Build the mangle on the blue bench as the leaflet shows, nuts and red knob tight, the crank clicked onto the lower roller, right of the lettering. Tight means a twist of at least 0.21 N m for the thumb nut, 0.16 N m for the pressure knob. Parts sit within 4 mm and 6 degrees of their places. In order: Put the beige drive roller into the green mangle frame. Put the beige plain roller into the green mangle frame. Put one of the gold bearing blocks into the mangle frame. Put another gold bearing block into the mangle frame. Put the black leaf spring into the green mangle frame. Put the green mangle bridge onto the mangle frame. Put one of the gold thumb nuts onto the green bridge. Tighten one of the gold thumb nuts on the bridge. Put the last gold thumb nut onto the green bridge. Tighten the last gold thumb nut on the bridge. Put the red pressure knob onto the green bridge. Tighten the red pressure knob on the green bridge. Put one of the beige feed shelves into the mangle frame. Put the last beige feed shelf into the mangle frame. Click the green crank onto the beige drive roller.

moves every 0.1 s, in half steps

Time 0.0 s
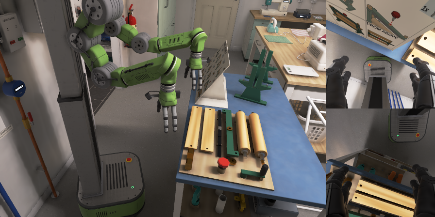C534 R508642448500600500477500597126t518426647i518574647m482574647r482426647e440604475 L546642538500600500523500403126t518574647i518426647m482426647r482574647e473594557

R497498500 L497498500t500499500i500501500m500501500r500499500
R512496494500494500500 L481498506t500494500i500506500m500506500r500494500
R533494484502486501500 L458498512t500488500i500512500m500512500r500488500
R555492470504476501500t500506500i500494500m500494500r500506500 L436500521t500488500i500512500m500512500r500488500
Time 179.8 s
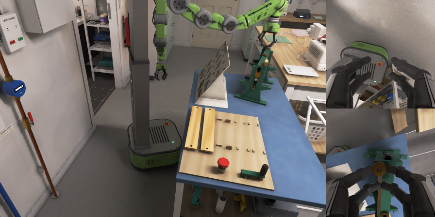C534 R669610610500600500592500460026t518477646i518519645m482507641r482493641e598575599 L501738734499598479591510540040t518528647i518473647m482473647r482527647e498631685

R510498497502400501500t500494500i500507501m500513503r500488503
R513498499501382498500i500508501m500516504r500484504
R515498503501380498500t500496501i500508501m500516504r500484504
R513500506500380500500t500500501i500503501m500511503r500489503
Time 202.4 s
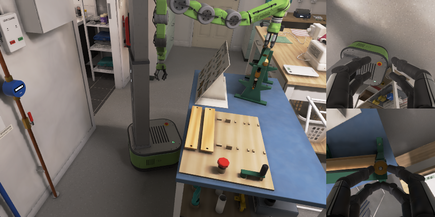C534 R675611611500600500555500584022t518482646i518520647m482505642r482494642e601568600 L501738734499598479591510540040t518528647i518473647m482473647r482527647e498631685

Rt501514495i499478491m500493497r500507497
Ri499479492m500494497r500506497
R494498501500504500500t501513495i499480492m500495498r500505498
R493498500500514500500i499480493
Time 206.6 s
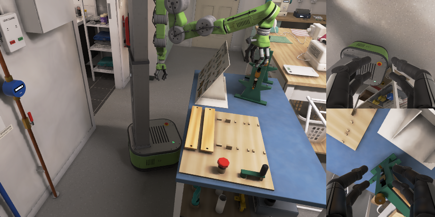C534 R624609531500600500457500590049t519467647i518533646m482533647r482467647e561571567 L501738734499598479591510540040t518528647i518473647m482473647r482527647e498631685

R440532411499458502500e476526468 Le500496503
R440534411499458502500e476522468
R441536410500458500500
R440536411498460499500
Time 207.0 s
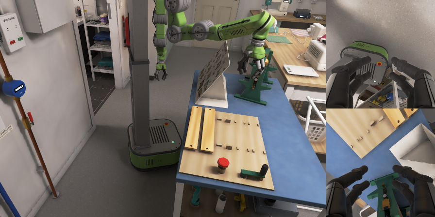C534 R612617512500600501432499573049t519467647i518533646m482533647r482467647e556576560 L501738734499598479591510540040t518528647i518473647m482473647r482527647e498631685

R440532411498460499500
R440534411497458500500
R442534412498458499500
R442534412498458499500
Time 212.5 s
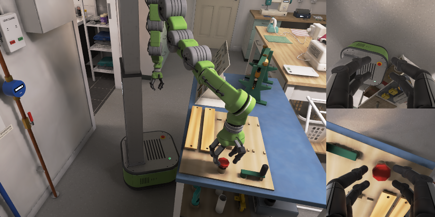C534 R564655404500600501402500482049t519467647i518533646m482533647r482467647e537581475 L493737687499598479591510540040t518528647i518473647m482473647r482527647e490631638

R498526503
R498514503
R499504502
hold
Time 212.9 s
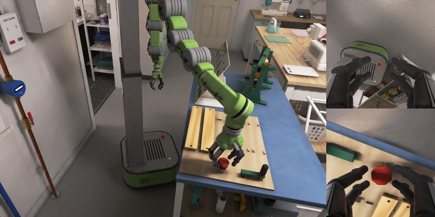C534 R564658404500600500402500482049t519467647i518533646m482533647r482467647e537583475 L493738687499598479591510540040t518528647i518473647m482473647r482527647e490631638

hold
hold
hold
R497498500
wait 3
Rt500505500i500495500m500494500r500506500
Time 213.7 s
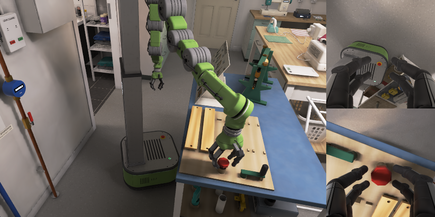C534 R564658404500600500402500482049t519467647i518533646m482533647r482467647e537583475 L493738687499598479591510540040t518528647i518473647m482473647r482527647e490631638

Rt500511500i500489500m500489500r500511500
Rt500512500i500488500m500488500r500512500
Rt500504499i500494499m500494499r500506499
Rt500517494i500475491m500475490r500526490
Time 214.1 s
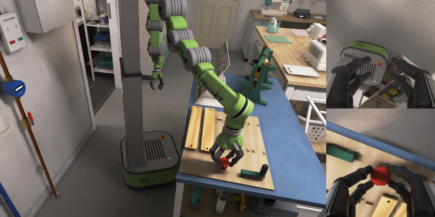C534 R564658404500600500402500482030t519477647i518523647m482523647r482477647e537583475 L493738687499598479591510540040t518528647i518473647m482473647r482527647e490631638

Rt500528487i500461479m500461479r500539479
Rt500525489i500465482m500467483r500534482
Rt499526488i500463480m500466482r500536480
Rt499523489i500466482m500469484r500533482
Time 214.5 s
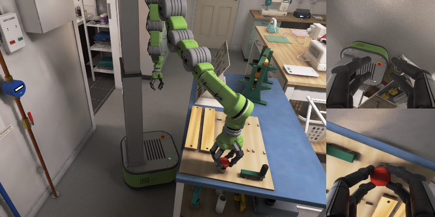C534 R564658404500600500402500482022t519481645i518519645m482517644r482483645e537583475 L493738687499598479591510540040t518528647i518473647m482473647r482527647e490631638

Rt499521490i500468484m500471485r500531484
Rt499520491i500470486m500473487r500529486
R498490503t499518492i500472487m500474488r500527487
R498478503m500475489r500526488
R499460502i500473488
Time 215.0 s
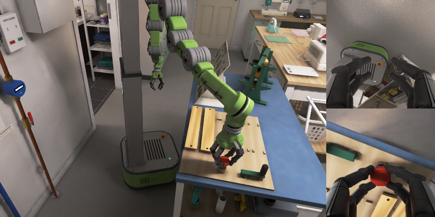C534 R564655404500600500402500482022t519481645i518519645m482517645r482482645e537583475 L493737687499598479591510540040t518528647i518473647m482473647r482527647e490631638

R500444503t499518493
R509436511500496500500m500476489
R521438522500492500500t499519492i500471487m500474488r500527487
R539442535500484500500t499521490i500468484m500471485r500530484
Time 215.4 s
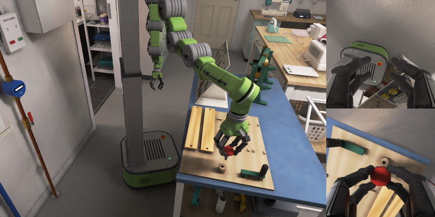C534 R567643406500600499402500478022t519481645i518519645m482517645r482482645e537579478 L493738687499598479591510540040t518528647i518473647m482473647r482527647e490631638

R556452552502478501500t499524489i500465482m500468483r500533482
R570462564502474501500t499524488i500464480m500467482r500534481
R576466569502470501500
R580468571502468501500i500465481m500468483r500534482
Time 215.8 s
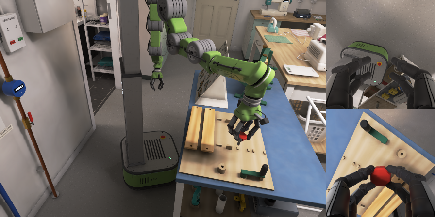C534 R582635419500600499409500459022t519481645i518519645m482517645r482483645e543578485 L493738687499598479591510540040t518528647i518473647m482473647r482527647e490631638

R581470572500468500500
R580470574501468498500e535498534
R579468573503468500500e535496530
R580468571502468501500e536486528
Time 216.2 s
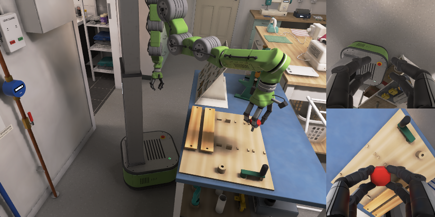C534 R599629434500600500421500439022t519481645i518519645m482517645r482483645e550577493 L493738687499598479591510540040t518528647i518473647m482473647r482527647e490631638

R580468571500468500500
R579470573501468498500
R579470573501468498500
R577468571500470500500
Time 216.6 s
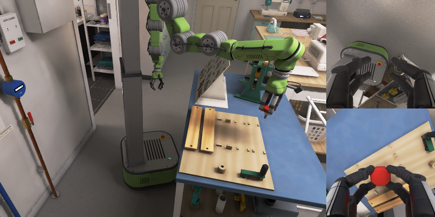C534 R616623449500600499437499422022t519481645i518519645m482517645r482483645e558573499 L493738687499598479591510540040t518528647i518473647m482473647r482527647e490631638

R577466571500470500500e547480523
R577468571501468498500e547480523
R578470570501468498500e548474522
R573470566501470498500e548470522
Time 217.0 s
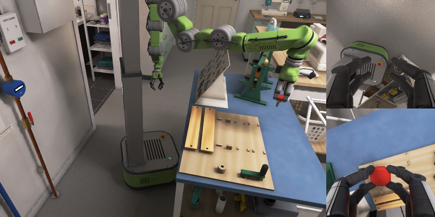C534 R633617464499600500456500410022t519481645i518519645m482517645r482483645e568568504 L493738687499598479591510540040t518528647i518473647m482473647r482527647e490631638

R563472559500474500500
R550478547501480498500
R533484533500486497500e525494510
R516490519500492497500e515508506 Le500502497
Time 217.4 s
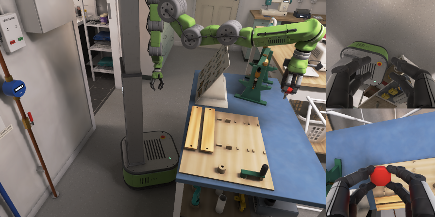C534 R643613472500600500469500405022t519481645i518519645m482517645r482483645e575563508 L493738687499598479591510540040t518528647i518473647m482473647r482527647e490632638

hold
Ri501464481m501467483r501534482
hold
hold
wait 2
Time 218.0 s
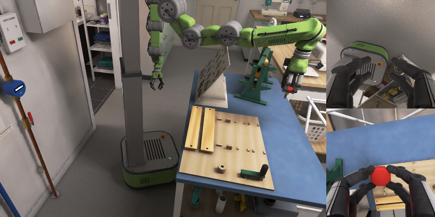C534 R643613473500600500469500405022t519481645i518519645m482517645r482483645e576564508 L493738687499598479591510540040t518528647i518473647m482473647r482527647e490632638

R496508502e503510500 L499510502e500506503
R496524502e503526500 L497526500e500522503
R496540502e503540500 L498542499e500538503
R499546502e503546500 L500548500e500544503
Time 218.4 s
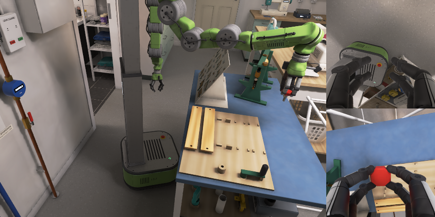C534 R643618473500600500469500405022t519481645i518519645m482517645r482483645e576569508 L493743687499598479591510540040t518528647i518473647m482473647r482527647e490636639

R499544502i501464481m501468483r501533482e503544500 L499546502e500544503
R497534500e503538500 L499538502e501542496
R496516502i501464481m501468483r501533482e503522500 L499522502e499528494
Ri501464480m501467483r501534481e503506500
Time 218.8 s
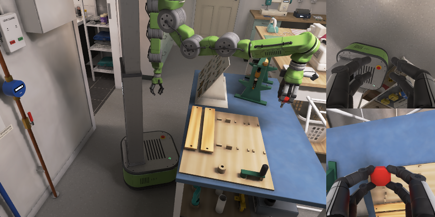C534 R643626473500600500469500405022t519481645i518519645m482517645r482483645e576577508 L493750687499598479591510540040t518528647i518473647m482473647r482527647e490644638

R497496500500500500500i501464480m501467483r501534481
Ri501464480m501467483r501534481 L498500499
Ri501464480m501467483r501534482
R498498503i501464480m501467483r501534482
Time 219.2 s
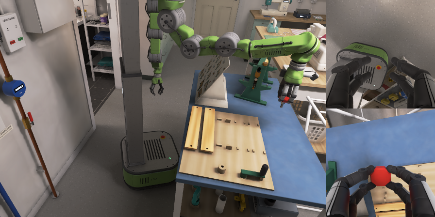C534 R643626473500600500469500405022t519481645i518519645m482517645r482483645e576577508 L493750687499598479591510540040t518528647i518473647m482473647r482527647e490644638

R499490519500496500500i501464480m501467483r501534482
R502482543500492500500i501464480m501467483r501534481
R506472568500488500500i501464480m501468483r501534481
R508466586500484500500i501464480m501468483r501533482
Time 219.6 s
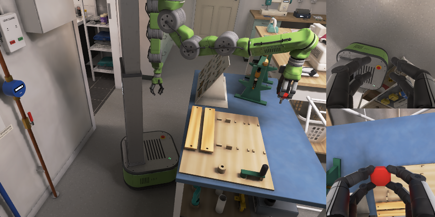C534 R644624478500600500473500404022t519481645i518519645m482517645r482483645e576576512 L493750687499598480591510540040t518528647i518473647m482473647r482527647e490644638

R510460597500482500500i501464480m501467483r501533482
R512460601500480500500i501464480m502467483r501534482
R512458604502480501500i501464480m502467483r502534481
R511460603502480501500i502464480m502467483r502534481
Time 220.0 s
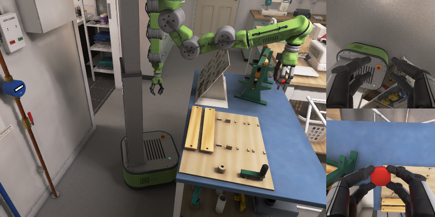C534 R647615501500600500488500401022t519481645i518519645m482517645r482483645e575573522 L493750687499598479591510540040t518528647i518473647m482473647r482527647e490644638

R511458603502480501500i502464480m502468483r502534482e508480547
R511460603502480501500i502464480m502468483r502534482e511482547
R511460603500480500500i502464480m502468483r502534482
R511460603500480500500i502464480m502468483r502534482
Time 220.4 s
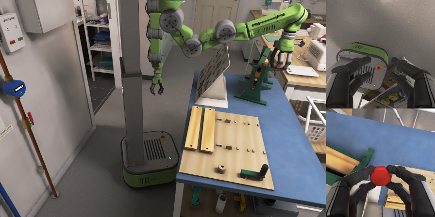C534 R650607522500600500503500400022t519481645i518519645m482517645r482483645e577568533 L493750687499598479591510540040t518528647i518473647m482473647r482527647e490644638

R511464603502480501500i502464480m502468483r502533482
R511470603502480501500i502464480m502468483r502533482
R511478606500480500500i502464480m502468483r502534482
R512482609501480498500i502464480m502467483r502534482
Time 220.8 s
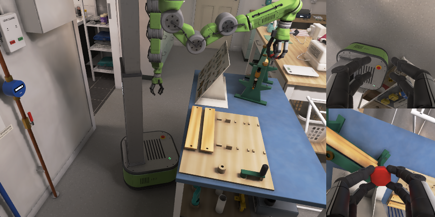C534 R653601545500600500517500402022t519481645i518519645m482517645r482483645e579562543 L493750687499598479591510540040t518528647i518473647m482473647r482527647e490644638

R512484609503480500500i502464480m502467483r502534482
R511486606503480500500i502464480m502468483r502534482
R510488597501480498500i502464480m502468483r502534482
R508492586501484498500i502464480m502468483r502533482
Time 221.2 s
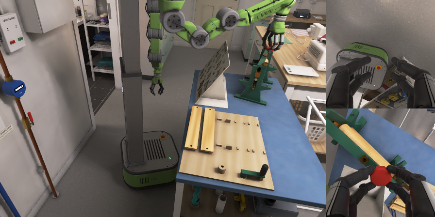C534 R655598567499600500531500405022t519481645i518519645m482517645r482483645e583558554 L493750687499598479591510540040t518528647i518473647m482473647r482527647e490644638

R505494565501488498500i502464480m502468483r502533482
R504496542501492498500i502464480m502468483r502533482
R501496520501494498500i502464480m502468483r502534482
R499498504i502464480m502468483r502534482
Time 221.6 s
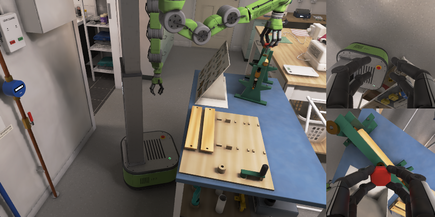C534 R657598578499600500538500407022t519481645i518519645m482517645r482483645e585557559 L493750687499598479591510540040t518528647i518473647m482473647r482527647e490644638

Ri502464480m502468483r502534482
Ri502464480m502468483r502534482
R497498498i502464480m502468484r502534482
Ri502464480m502468484r502533482
R497500498i502464480m502468484r502533482
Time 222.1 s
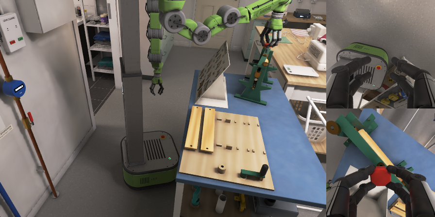C534 R657598578500600500538500408022t519481645i518519645m482517645r482483645e585557559 L493750687499598479591510540040t518528647i518473647m482473647r482527647e490644638

R495508497i502464480m502468483r502533482
R495514497502500501500i502464480m502468483r502533482
R495518497i502464480m502468483r502533482
R497516498i502464480m502468483r502533482
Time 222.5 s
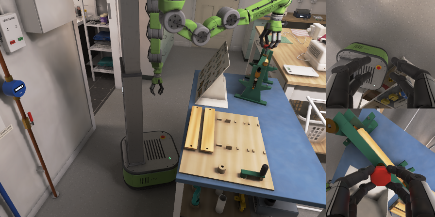C534 R657600577499600501538501408022t519481645i518519645m482517645r482483645e585559559 L493750687499598479591510540040t518528647i518473647m482473647r482527647e490644638

R497512498i502464480m502468484r502533482
R497508498i502464480m502468484r502533482
Ri502464480m502468484r502533482
Ri502464480m502468483r502533482
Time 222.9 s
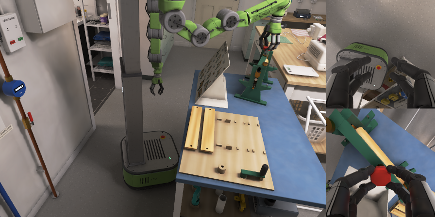C534 R656603577499600501538501408022t519481645i518519645m482517645r482483645e585561559 L493750687499598479591510540040t518528647i518473647m482473647r482527647e490644638

Ri502464480m502468483r502533482
Ri502464480m502468484r502533482
Rt498524488i502464480m502468484r502533482
Ri502464479m502468483r502533482
R496498495i502464479m503468483r502533482
Ri502464480m503467483r502533482
Ri502464480m503467483r502534482
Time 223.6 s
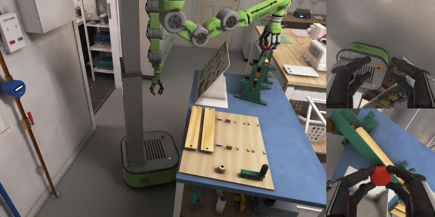C534 R656603577499600501538501408022t519481645i518519645m482517645r482483645e584561559 L493750687499598479591510540040t518528647i518473647m482473647r482527647e490644638

Ri502463480m503467483r502534482
Ri502463480m503467483r502534482
Ri502464480m503467483r502534482
R497502498i502464480m503467483r502534482
R497506498i502464480m503467483r502534482
R497510498i502464480m503467483r502534482
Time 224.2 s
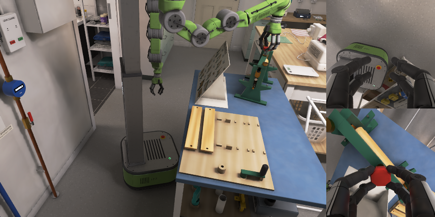C534 R656603577499600501538501408022t519481645i518519645m482517645r482483645e584562559 L493750687499598479591510540040t518528647i518473647m482473647r482527647e490644638

R497510498499500502500i502464480m503467483r502533482
R497510498i502464480m503467483r502533482
R498506496i502464480m503467483r502533482
Ri502464480m503467483r502534482
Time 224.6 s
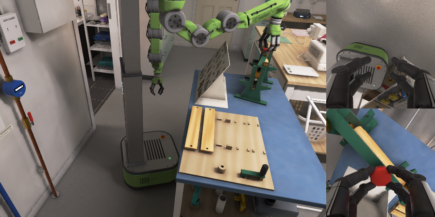C534 R657605577499600501538501408022t519481645i518519645m482517645r482483645e585563559 L493750688499598479591510540040t518528647i518473647m482473647r482527647e490644638

Ri502464480m503467483r502534482
Rt499525488i502463479m503467483r502534482
Ri502463479m503467483r502534482
R496500495500502500500i502464479m503467483r502534482
R495500497500536500500i502464480m503468483r503533482
R495502497500582500500t499524488i502464480m503468483r503533482
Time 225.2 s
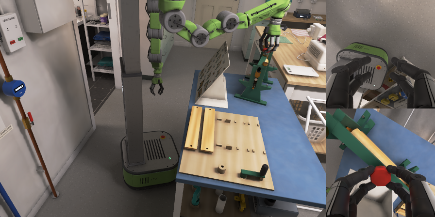C534 R657605577499600501522501402022t519481645i518519645m482517645r482483645e585563559 L493750688499598479591510540040t518528647i518473647m482473647r482527647e490644638

R497502498500610500500i502464480m503468483r503533482
R497500498500620500500i502464480m503468483r503533482e504516501
R497502498500622500500i502464479m503467483r503534482e500506500
R498502499500622500500t499525488i502463479m503467483r503534482e500504500
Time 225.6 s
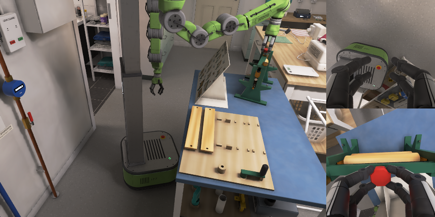C534 R657605577500600502450502413022t519481645i518519645m482517645r482483645e585567559 L493750687499598479591510540040t518528647i518473647m482473647r482527647e490644638

R498500499500622500500i502463479m503467483r503534482e502506501
R498500499500620500500i503464480m503467483r503534482e500504503
R500502500500620500500i503464480m503468483r503533482e500502503
R501502498500620500500t499524488i503464480m503468483r503533482
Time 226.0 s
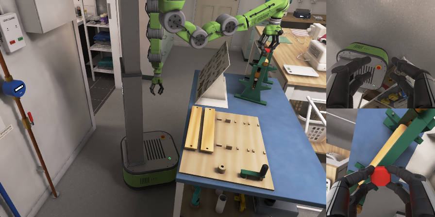C534 R657605578502600501400502494022t519481645i518519645m482517645r482483645e585568559 L493750687499598479591510540040t518528647i518473647m482473647r482527647e490644638

R501500498500620500500i503464481m503468484r503533483e505506503
R501502498500618500500i503465481m503468484r503533483e502500501
R502502497500618500500i503464480m503468483r503533482e502498501
R501500496500620500500i503464480m503467483r503533482e503498502
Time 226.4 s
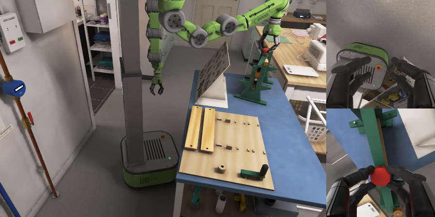C534 R657605578502600500430502572022t519482645i518519645m482517645r482483645e585568560 L493750687499598479591510540040t518528647i518473647m482473647r482527647e490644638

R501500496500620500500i503464480m503467483r503533482e503498502
R501502496500620500500i503464480m503467483r503533482e504498501
R501500496500620500500t498524488i503464480m503467483r503533482e504496501
R502500494500620500500i503464480m503467483r503533482e503494500
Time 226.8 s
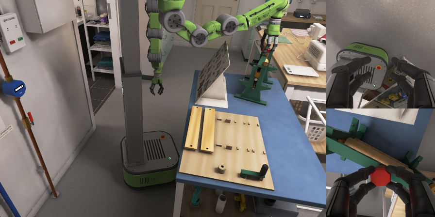C534 R657606577501600498510502599022t519481645i518519645m482517645r482483645e586568560 L493750687499598479591510540040t518528647i518473647m482473647r482527647e490644638

R500500493500620500500i503464480m503467483r503533482e503494500
R500500493500618500500i503463479m503467483r503533482e501496498
R500502493500618500500i503463479m503467483r503533482e501498498
R497500493500620500500t499525488i503463479m503467483r503534482e501498498
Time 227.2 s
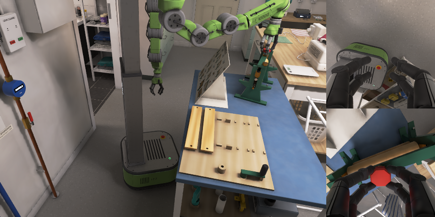C534 R657606577499600498582502557022t519481645i518519645m482517645r482483645e586567560 L493751688499598479591510540040t518528647i518473647m482473647r482527647e490643638

R497500493500620500500i503463478m503466482r503534481e502500497
R497502493500620500500t499523489i503466482m503469485r503531484e502502497
R497502493500620500500t499511496i501483494m501485495r501515494e501504498
R496502495500618500500t499500500i500500501m500500501r500501500
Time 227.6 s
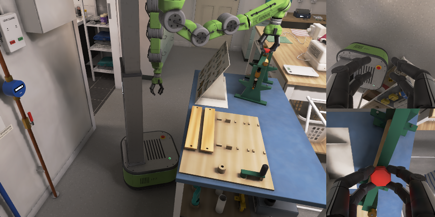C534 R657606577498600499597502474023t519481645i518520645m482518645r482482645e587566560 L493751688499598479591510540040t518528647i518473647m482473647r482527647e490643638

R496502495501582498500t500499500i500501500m500501500r500499500
R498502496502532497500t500499500i500501500m500501500r500499500
R500502497502468497500t500499499i500502499m500502499r500499499e496498499 Le500502500
R500502497501416498500t500497500i500503500m500504500r500497500
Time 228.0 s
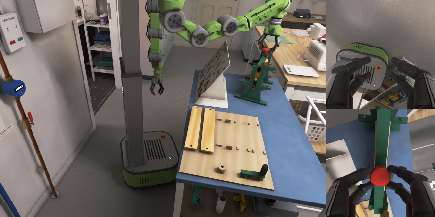C534 R657606577500600500594501467028t519478645i518522645m482520645r482479645e586569559 L493750687499598479591510540040t518528647i518473647m482473647r482527647e490644638

R498500499500388500500t499491500i500509500m500511500r500490500
R498498499500380500500t499489501i500510501m500513501r500488501
R497498498501378498500t499489501i500507501m500509501r500491501
R497498498501380498500t500497501i500503501m500503501r500496501e498494499
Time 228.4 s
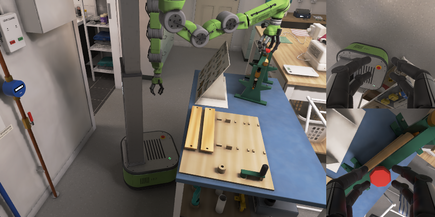C534 R657606577500600500586500551049t518466646i518531646m482532646r482469646e585564559 L493750687499598479591510540040t518528647i518473647m482473647r482527647e490644638

R497498498500380500500t500501501e502502501
R498498499500380500500r500501500e503502502
R498498499500380500500t500502500r500501500e502500501
R497498498500380500500e502498501
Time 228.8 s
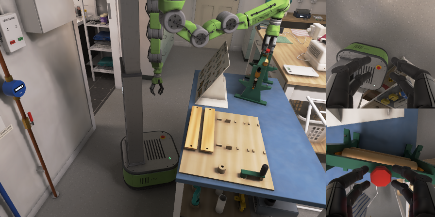C534 R657606577500600500517500599046t518469647i518531647m482531647r482469646e585564559 L493750687499598479591510540040t518528647i518473647m482473647r482527647e490644638

R497498498500380500500e502498501
R496498499500380500500e502498501
R496498499500380500500e502502501
R497500498500380500500e502504501
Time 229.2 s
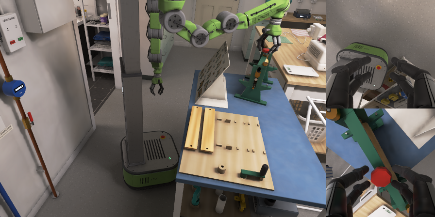C534 R657606577500600500435500576046t518469646i518531647m482531647r482469646e585564559 L493750687499598479591510540040t518528647i518473647m482473647r482527647e490644638

R498500499500380500500e502502501
R498498499500380500500e500500500
R497498498500380500500e500500500
R497498498501380498500e500502500
